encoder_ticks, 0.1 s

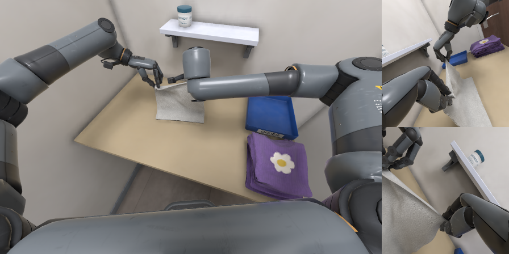R joints 80 54 -80 119 36 -90 83, 602 -79 188, 22 -26 -94, 97 -2 23, 0, tips 15 38 124, 24 51 125, 6 53 126, -13 48 121. L joints 75 57 -64 74 136 -68 -56, 626 113 170, -13 -28 -95, -14 96 -26, 0, tips 17 -34 124, 24 -51 125, 6 -51 124, -13 -48 121. Torso joints 593. Base. Head -4 55. Camera 122 -5 537, 57 -4 -82, -7 -100 0
2957,2664,1142,3402,2458,1028,2997,0,15,38,124,24,51,125,6,53,126,-13,48,121,2899,2697,1321,2894,3600,1274,1416,0,17,-34,124,24,-51,125,6,-51,124,-13,-48,121,593,0,0,2048,2003,2673

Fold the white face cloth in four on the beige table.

2947,2644,1134,3351,2454,1060,2980,0,23,80,100,22,24,111,6,37,118,-13,48,121,2899,2641,1326,2811,3583,1254,1387,0,22,-76,102,22,-25,111,6,-41,118,-12,-48,121,593,0,0,2048,2003,2672
